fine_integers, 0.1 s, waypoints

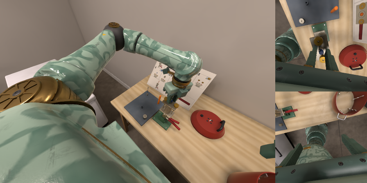R 306 -149 430, 0 0 -100, 0 -100 0, 110. L 441 133 236, 0 -1 -100, 90 -44 0, 23. Base. Camera 118 56 622, 47 47 -75, 71 -70 0
30554,-14932,42955,31403,14,-74,11000,44142,13269,23641,26620,16566,-51,2280,0,0,0

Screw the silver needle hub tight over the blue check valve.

30575,-14916,42922,31416,-1,16,11000,44189,13207,23658,26607,16563,-17,2280,43,-1,6
